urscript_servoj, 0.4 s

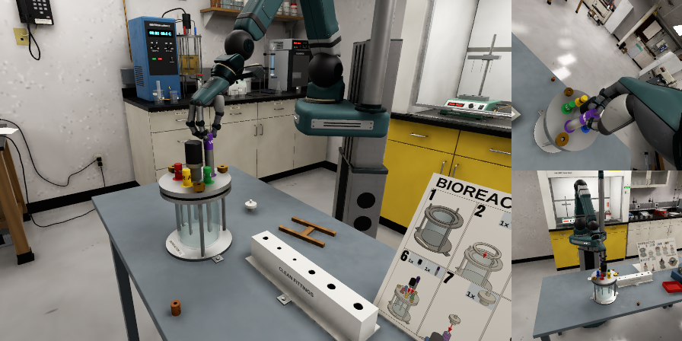R joints -48 16 125 1 1, 383 377 299, 0 1 -100, 68 73 1, 15, tips 14 31 124, 24 60 125, 6 63 125. Torso joints 738. Base. Camera 206 1105 478, 7 -93 -35, -100 -8 1
servoj([-0.8319, 0.2758, 2.1852, 0.0236, 0.0137])
rq_move(215)
set_thumb([0.014, 0.031, 0.124])
set_index([0.024, 0.060, 0.125])
set_middle([0.006, 0.063, 0.125])
set_torso([0.738])
set_base([0.000, 0.000, 0.0000])

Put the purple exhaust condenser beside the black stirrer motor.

servoj([-0.8314, 0.2945, 2.1886, 0.0048, 0.0151])
rq_move(255)
set_thumb([0.016, 0.048, 0.118])
set_index([0.022, 0.050, 0.122])
set_middle([0.006, 0.055, 0.122])
set_base([0.000, 0.000, 0.0001])
